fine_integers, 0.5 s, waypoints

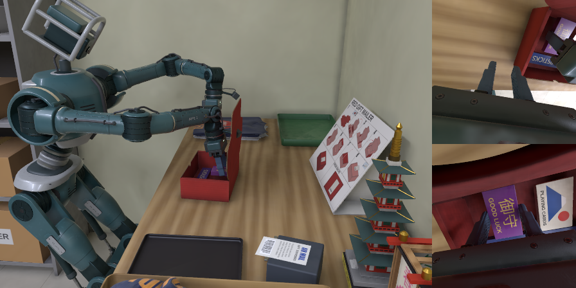R 574 37 43, 21 0 -98, -1 -100 0, 49. L 512 188 143, 1 -15 -99, 2 -99 15, 28. Base. Camera 785 -1233 617, -17 92 -35, 98 18 -1
57426,3694,4314,-31225,213,-3332,4930,51167,18756,14265,29954,250,93,2812,0,0,0

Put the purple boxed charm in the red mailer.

57442,3631,2038,-31216,202,-3335,4530,51164,18767,14259,29948,252,81,2812,-1,7,1
